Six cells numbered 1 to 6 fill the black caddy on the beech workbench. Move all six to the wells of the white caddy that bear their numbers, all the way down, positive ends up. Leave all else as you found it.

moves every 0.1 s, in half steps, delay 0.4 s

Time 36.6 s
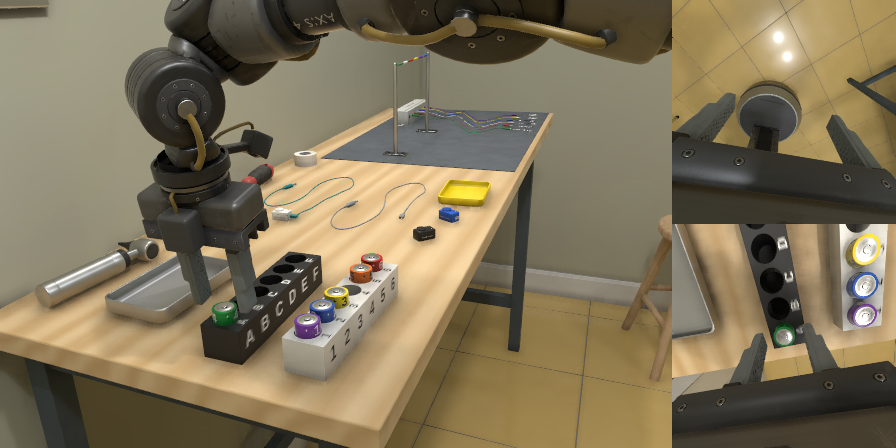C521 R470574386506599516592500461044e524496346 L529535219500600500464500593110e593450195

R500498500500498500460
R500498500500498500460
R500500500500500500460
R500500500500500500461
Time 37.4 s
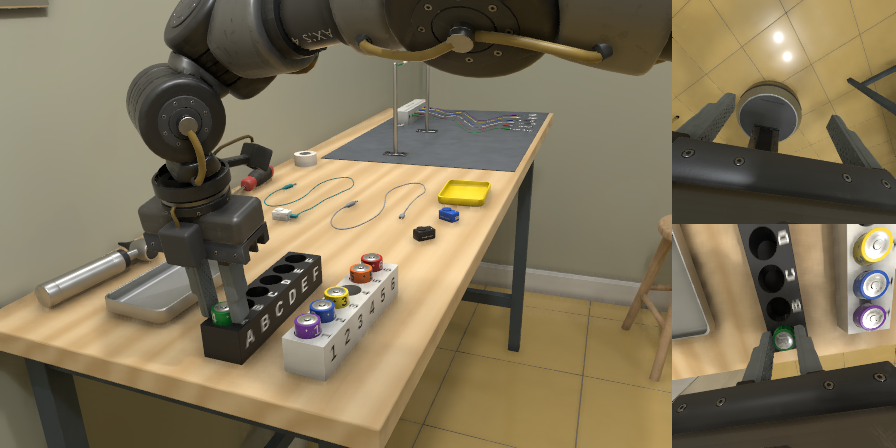C521 R470577386506599516592500461025e524498346 L529536219500600500464500593110e593450195

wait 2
R500476500
R502452499500502500500
R502430499
R506422500500502500500
R522430507500502500500
R543450518
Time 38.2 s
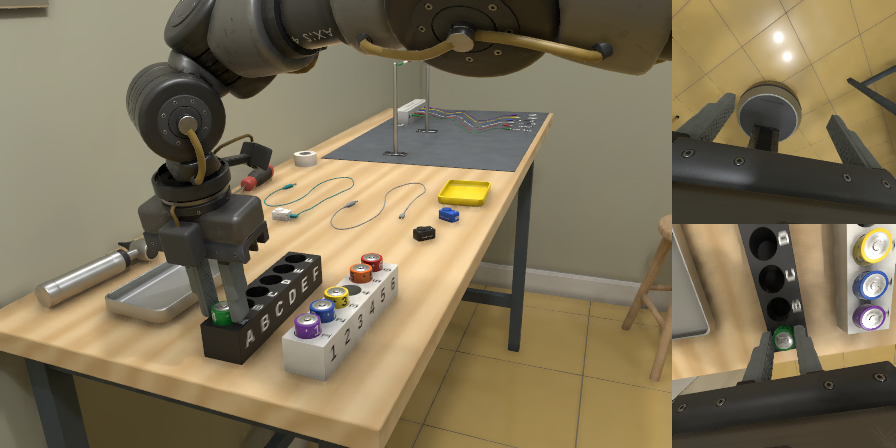C521 R470575386506599516592500462025e524497346 L529536219500600500464500593110e593450195

R568474528502502499500
R585490533502504499500e493478447
R592496534
R592498536499502498500
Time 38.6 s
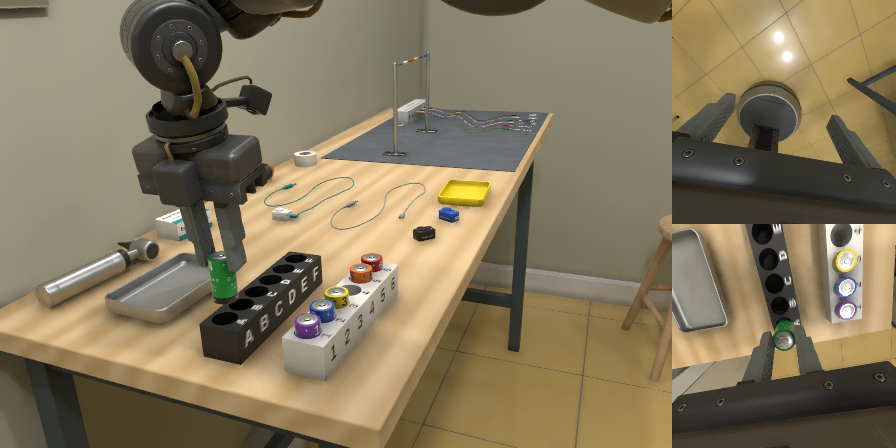C521 R471561387506599515592501460025e527487347 L529535219500600500464500593110e593450195

R580498532499502498500
R565502527e503488490
R545516518501502497500e500494496
R525530510
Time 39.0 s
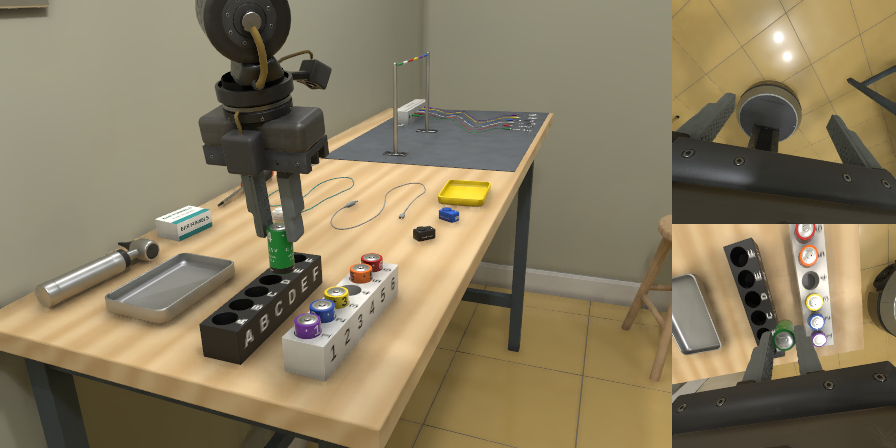C521 R487557394506599516591501459025e527481337 L529535219500600500464500593110e593450195

R512540504502504499500
R503540501
R500526500
hold
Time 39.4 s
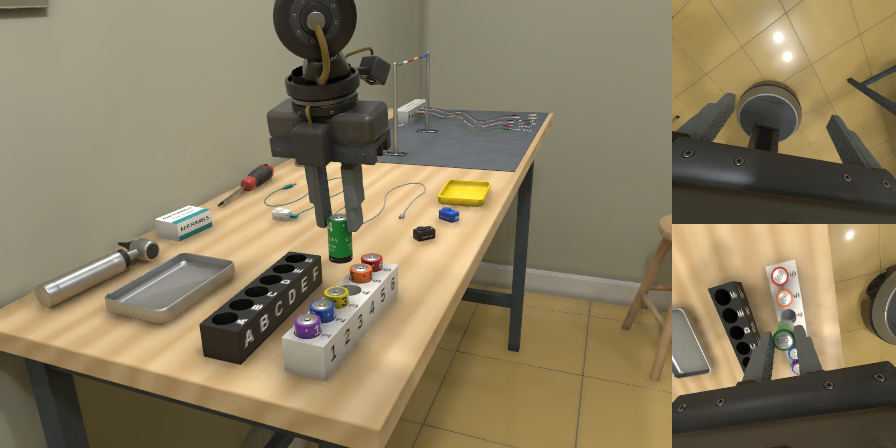C521 R501559399507599515591500458025e527480334 L529535219500600500464500593110e592450195

hold
hold
hold
R500504500
